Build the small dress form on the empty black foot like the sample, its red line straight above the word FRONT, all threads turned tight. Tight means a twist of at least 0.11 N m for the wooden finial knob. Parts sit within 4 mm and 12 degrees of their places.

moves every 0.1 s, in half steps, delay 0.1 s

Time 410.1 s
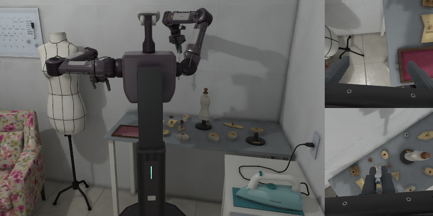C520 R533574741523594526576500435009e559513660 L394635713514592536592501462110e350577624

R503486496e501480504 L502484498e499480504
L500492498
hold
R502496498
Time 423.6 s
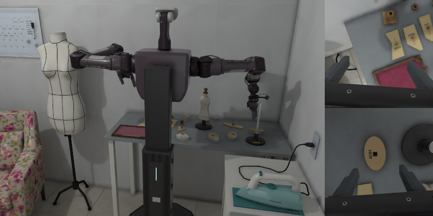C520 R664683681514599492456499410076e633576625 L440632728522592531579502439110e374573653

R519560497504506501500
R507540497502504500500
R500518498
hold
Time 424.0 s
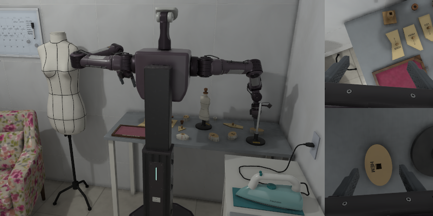C520 R668695681512599493452500412076e631582632 L440632728522592531579502439110e374573653

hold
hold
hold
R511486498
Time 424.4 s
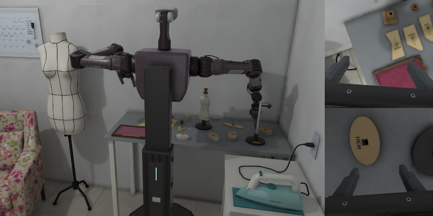C520 R668695681512599493452500412076e631582632 L440632728522592531579501439110e374573653

R525478497
R546482494
R558492495500498500500
R546508494
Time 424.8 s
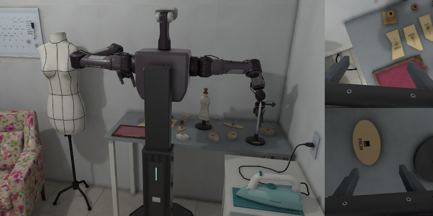C520 R677692680512599493453500412076e630582635 L440632728522592531579501439110e374573653

R527520495
R511514496
hold
hold
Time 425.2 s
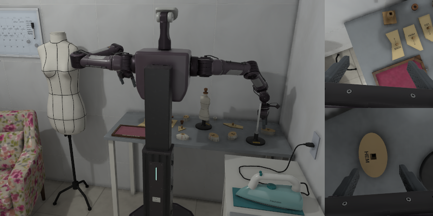C520 R681695680512599493453500412076e629585638 L440632728522592531579501439110e374573653

hold
R498498500
R500494498
R500484492500498500500
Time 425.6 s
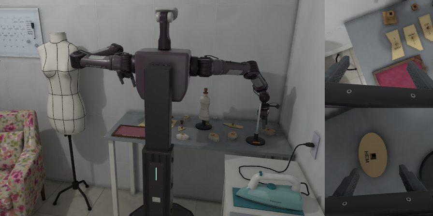C520 R681695680512599493453500412076e629585638 L440632728522592531579501439110e374573653

R499470484
R503460474
R503460472
R500468478
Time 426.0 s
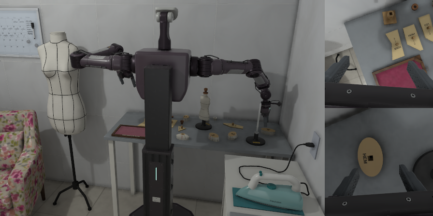C520 R682688675512599494454500411076e632580631 L440632728522592531579501439110e374573653

R498480487
hold
hold
hold
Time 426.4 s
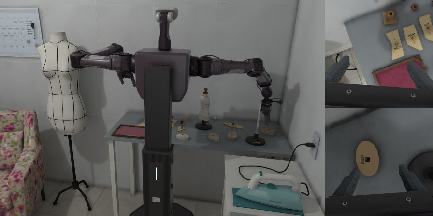C520 R682685674512599494454500411076e632579628 L440632728522592531579501439110e374573653

hold
hold
hold
R499496496
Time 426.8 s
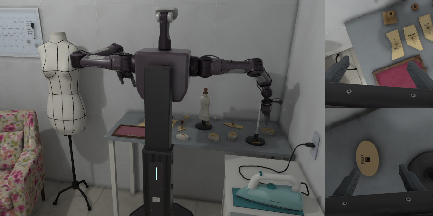C520 R682685674512599494454500411076e632579628 L440632728522592531579502439110e374573653

hold
hold
hold
B504500500
B513500500
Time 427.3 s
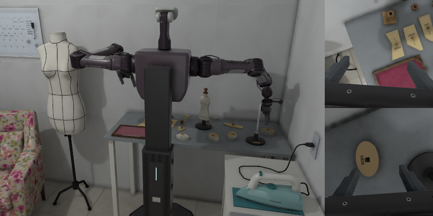C520 R682685674512599494454500411076e632579628 L440632728522592531579502439110e374573653

B525500500
B533500500
B534499500
B528499500
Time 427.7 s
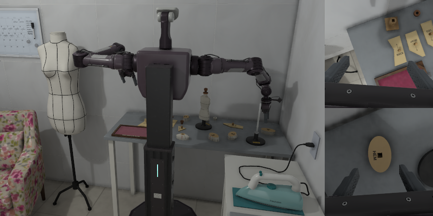C520 R685685687512599493454500411076e635579642 L443632741522592531579501439110e377573667

B516500500
hold
hold
hold
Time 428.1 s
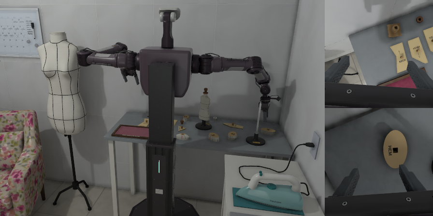C520 R686685690512599494454500411076e636579644 L444632744522592531579502439110e377573669

R497498504
hold
hold
hold
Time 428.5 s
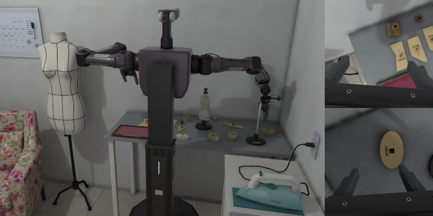C520 R686685691512599493454500411076e636579645 L444632745522593531579501439110e378573671

hold
hold
hold
R498494489
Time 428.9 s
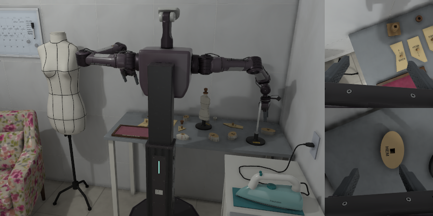C520 R686685690512599494454500411076e636579645 L444632744522592531579502439110e377573670

R500492480
R500500465
R500512455500502498500
R502530456
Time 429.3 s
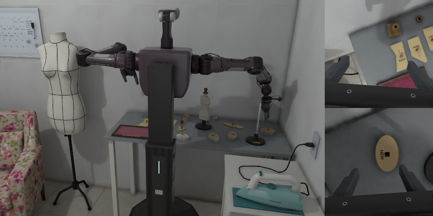C520 R686686684513599493453500412076e637579638 L444632745522592531579501439110e378573670

R506544467
R506542481500500502500
R501528494
R500512498
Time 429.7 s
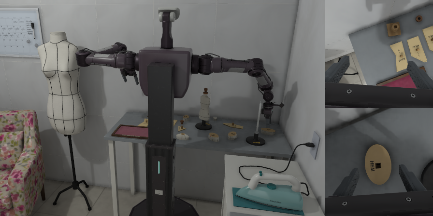C520 R688694679512599493453500412076e636582640 L444632745522592531579502439110e378573670

R498502498
hold
hold
hold
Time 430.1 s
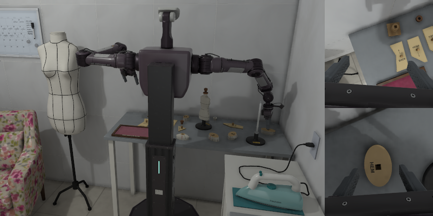C520 R688695679512599493453500412076e636582640 L444632744522592531579502439110e378573670

hold
R498498502
R498498502
hold
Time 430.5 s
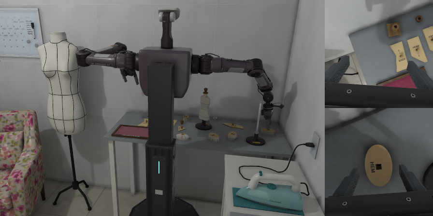C520 R688695679512599493453500412076e636582641 L444632745522592531579501439110e378573670

hold
R501512496500502500496 L498500498
R503526496
R503538496
R500542498502500498500
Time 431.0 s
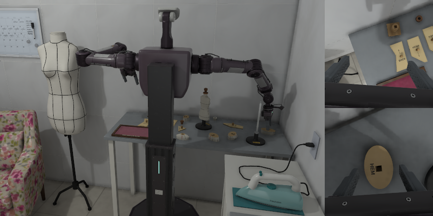C520 R688699679512599493452500412073e635585644 L444632745522592531579502439110e378573670

R498536498502500498496
R498522498
R498510500500500500496
hold
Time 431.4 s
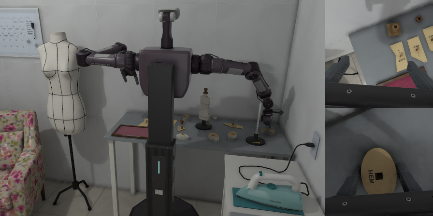C520 R689707679512599494452500412064e634589647 L444632745522592531579502439110e378573670

R498498500500500500496
R498496498
R498496498500500498496
hold
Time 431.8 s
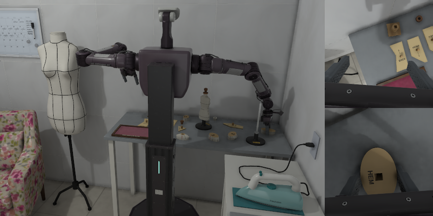C520 R688707679512599493452500412059e634589647 L444632745522592531579501439110e378573670

R498496500500498500496
R498486500
R498478500500494500496
R498484498500484500500
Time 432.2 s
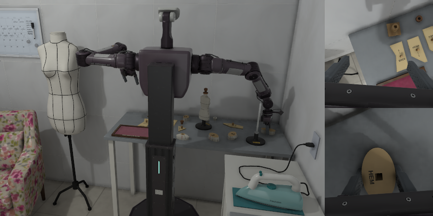C520 R689705679513599494453500412055e635587646 L444632745522592531579502439110e378573670

R498492498500476500500
R498496498500470500496e502504488
R498496500500466500500
R498498498500464500506
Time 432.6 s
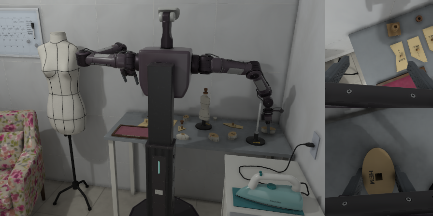C520 R689704679513599496472500404052e635587643 L444632745522592531579501439110e378573670

R500498500502464500500
R498498500502466500500
R498496500500466498506
R498496500500464498500
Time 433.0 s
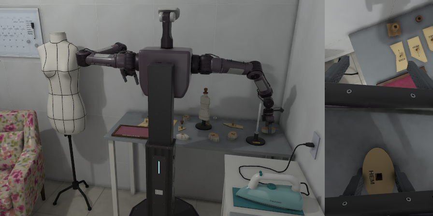C520 R689704679514599500499501400051e636585640 L444632745522592531579502439110e378573670

R498498500500464500500
R498498498500466500500
R498498500500466500500
R496498499500466500500
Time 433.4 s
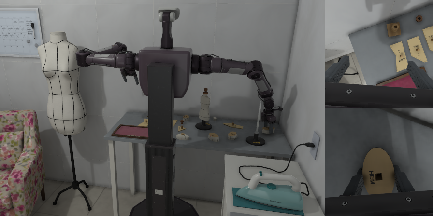C520 R689704679514599504526500404051e636585639 L444632745522592531579501439110e378573670

R496498499500464500500
R498496500502464500500
R498496500500466500500e499506494
R498498500500466500500
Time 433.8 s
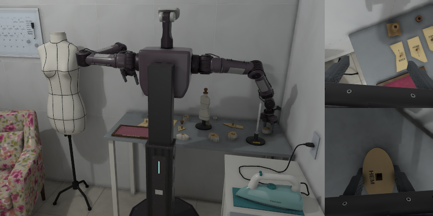C520 R689704680512599508552501414051e636585637 L444632745522592531579501439110e378573670

R498498498500466500500
R498496500500464500500
R496496499500464500500
R496498499500466500500
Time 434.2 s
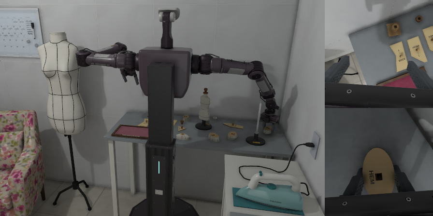C520 R689704680509599510571500429051e636585637 L444632745522592531579502439110e378573670

R498498498500468498500
R498500500500474500500
R496504499500480500500
R496510499
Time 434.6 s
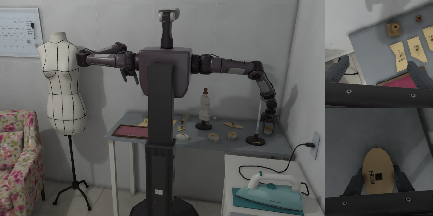C520 R688704680506599512586500450051e636585638 L444632745522592531579502439110e378573670

R496514497500498500519
R498510498
hold
hold
